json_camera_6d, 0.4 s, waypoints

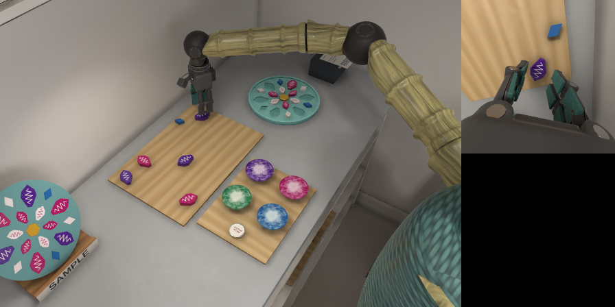R -97 -171 1448, 1 68 73, -41 -66 63, 47. Base. Camera 1823, 0 -68 -74
{"arm": {"position": [-0.097, -0.171, 1.448], "rotation": [-0.913, 0.303, -0.273, -0.408, -0.664, 0.627], "gripper": 0.047}, "base": [0.000, 0.000, 0.000]}

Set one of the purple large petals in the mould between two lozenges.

{"arm": {"position": [-0.098, -0.145, 1.474], "rotation": [-0.923, 0.287, -0.258, -0.386, -0.671, 0.633], "gripper": 0.047}, "base": [0.000, 0.000, 0.000]}
